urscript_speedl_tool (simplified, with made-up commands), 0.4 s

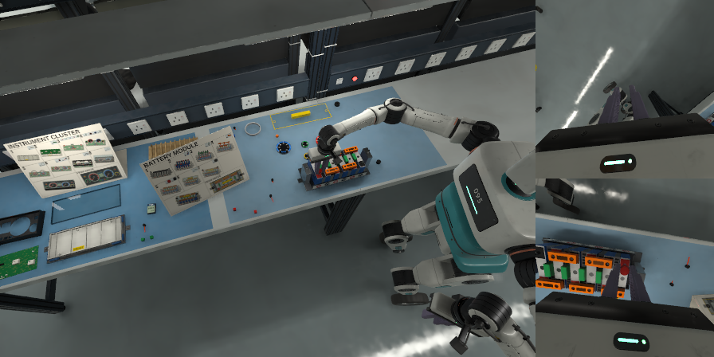R 206 1116 657, 0 100 -1, -96 0 -27, 21. L 457 940 44, 0 100 0, -88 0 48, 22. Base. Camera 2004, -3 87 48, 100 3 0

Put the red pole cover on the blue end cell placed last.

right: speedl(in_tool([0.000, 0.000, 0.037, 0.00, 0.00, 0.02]), a=5)
right: rq_move(236)
left: speedl(in_tool([0.000, 0.000, 0.000, 0.00, 0.00, 0.00]), a=5)
left: rq_move(210)
set_base([0.000, 0.000, 0.000])
